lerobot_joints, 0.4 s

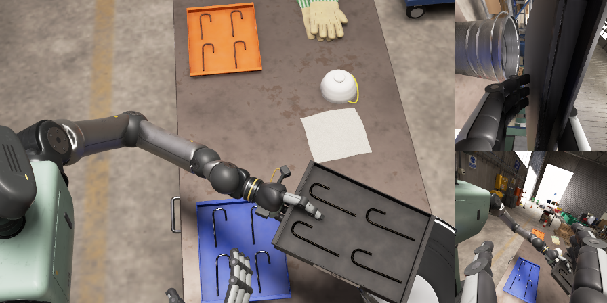R joints 58 56 -15 107 -65 59 141, 439 -154 576, -20 98 -7, 89 21 40, 126, tips 0 -75 145, 23 74 147, 0 74 147, -23 74 147. L joints 31 39 -38 115 -8 -27 -129, 686 77 345, 86 -51 -4, 3 -4 100, 0, tips 0 7 144, 23 -9 147, 0 -8 146, -23 -8 147. Torso joints 791. Camera 502 -667 1738, 0 56 -83, 100 -7 -5
{"right_j1.pos": 58.0, "right_j2.pos": 55.8, "right_j3.pos": -15.5, "right_j4.pos": 107.4, "right_j5.pos": -64.6, "right_j6.pos": 58.9, "right_j7.pos": 140.6, "right_grip.pos": 100, "right_thumb_x.pos": 0.0, "right_thumb_y.pos": -75.3, "right_thumb_z.pos": 145.1, "right_index_x.pos": 23.0, "right_index_y.pos": 73.6, "right_index_z.pos": 146.7, "right_middle_x.pos": 0.0, "right_middle_y.pos": 73.6, "right_middle_z.pos": 146.7, "right_ring_x.pos": -23.0, "right_ring_y.pos": 73.6, "right_ring_z.pos": 146.7, "left_j1.pos": 31.0, "left_j2.pos": 39.2, "left_j3.pos": -37.6, "left_j4.pos": 114.9, "left_j5.pos": -7.6, "left_j6.pos": -27.3, "left_j7.pos": -129.4, "left_grip.pos": 0, "left_thumb_x.pos": 0.0, "left_thumb_y.pos": 7.3, "left_thumb_z.pos": 144.1, "left_index_x.pos": 23.0, "left_index_y.pos": -8.7, "left_index_z.pos": 146.7, "left_middle_x.pos": 0.0, "left_middle_y.pos": -8.4, "left_middle_z.pos": 146.4, "left_ring_x.pos": -23.0, "left_ring_y.pos": -8.0, "left_ring_z.pos": 146.6, "t1.pos": 791.1}

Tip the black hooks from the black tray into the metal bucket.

{"right_j1.pos": 57.8, "right_j2.pos": 55.8, "right_j3.pos": -15.2, "right_j4.pos": 107.6, "right_j5.pos": -64.5, "right_j6.pos": 58.9, "right_j7.pos": 140.7, "right_grip.pos": 100, "right_thumb_x.pos": 0.0, "right_thumb_y.pos": -75.3, "right_thumb_z.pos": 145.1, "right_index_x.pos": 23.0, "right_index_y.pos": 73.6, "right_index_z.pos": 146.8, "right_middle_x.pos": 0.0, "right_middle_y.pos": 73.6, "right_middle_z.pos": 146.8, "right_ring_x.pos": -23.0, "right_ring_y.pos": 73.6, "right_ring_z.pos": 146.8, "left_j1.pos": 33.3, "left_j2.pos": 37.0, "left_j3.pos": -38.5, "left_j4.pos": 111.9, "left_j5.pos": -9.1, "left_j6.pos": -25.9, "left_j7.pos": -129.0, "left_grip.pos": 0, "left_thumb_x.pos": 0.0, "left_thumb_y.pos": -21.2, "left_thumb_z.pos": 124.8, "left_index_x.pos": 23.0, "left_index_y.pos": 10.5, "left_index_z.pos": 137.6, "left_middle_x.pos": 0.0, "left_middle_y.pos": 10.6, "left_middle_z.pos": 137.4, "left_ring_x.pos": -23.0, "left_ring_y.pos": 11.5, "left_ring_z.pos": 137.1, "t1.pos": 791.3}
